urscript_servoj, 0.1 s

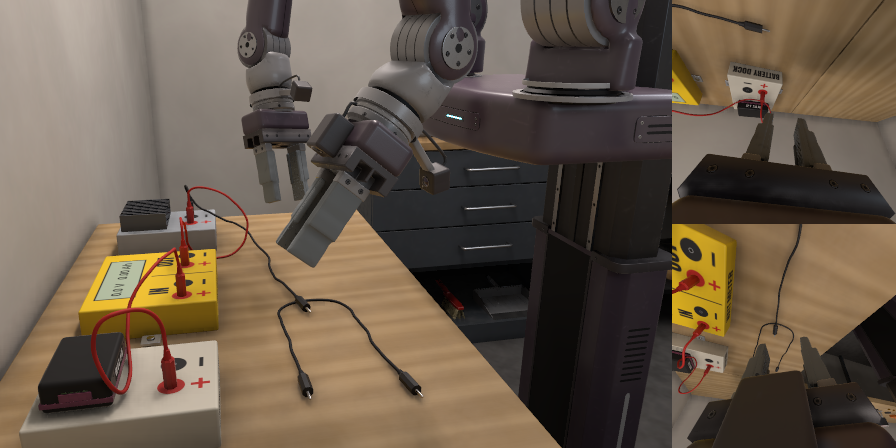R joints -12 44 0 125 62 23 8, 365 -44 996, -8 34 -94, -84 -53 -12, 46. L joints 20 16 37 130 -2 -44 -13, 396 306 1039, 61 20 -76, -14 98 15, 31. Torso joints 839. Base. Camera 467 794 1215, -20 -93 -30, -98 21 0
servoj([-0.2079, 0.7701, 0.0076, 2.1792, 1.0907, 0.4087, 0.1419]) # right
rq_move(131) # right
servoj([0.3477, 0.2829, 0.6499, 2.2674, -0.0271, -0.7614, -0.2316]) # left
rq_move(172) # left
set_torso([0.839])
set_base([0.000, 0.000, 0.0000])

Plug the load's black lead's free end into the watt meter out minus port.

servoj([-0.2373, 0.9254, 0.0809, 2.0324, 1.3904, 0.5723, 0.0547]) # right
rq_move(129) # right
servoj([0.3406, 0.2833, 0.6513, 2.2681, -0.0033, -0.7625, -0.2449]) # left
set_base([0.000, 0.000, 0.0001])
